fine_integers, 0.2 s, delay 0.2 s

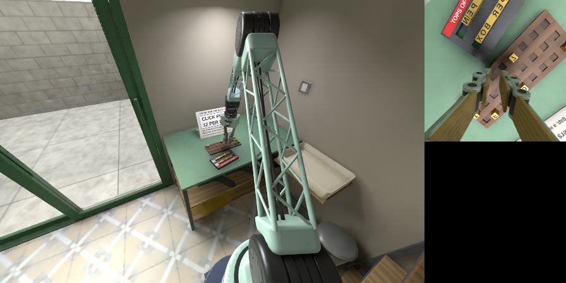R 779 -347 71, -1 1 -100, 82 57 0, 19. Base. Camera 56 171 804, 68 -35 -64, -46 -89 0
77932,-34661,7092,-14550,-27672,-46,1888,0,0,0

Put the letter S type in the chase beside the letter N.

87687,-37894,6716,-5539,-30949,-60,1889,-10,4,2
